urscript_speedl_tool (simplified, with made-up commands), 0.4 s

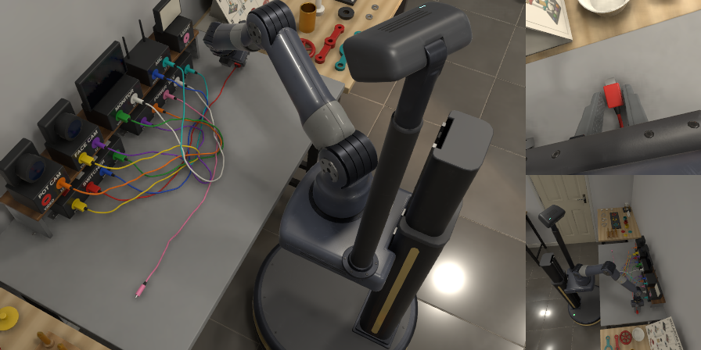R -82 1302 1336, 22 87 45, 90 0 -45, 28. Base. Camera 1320, 0 83 56, 100 0 0

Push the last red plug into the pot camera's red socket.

speedl(in_tool([-0.004, 0.000, 0.009, 0.01, -0.01, 0.01]), a=5)
rq_move(255)
set_base([0.000, 0.000, 0.000])
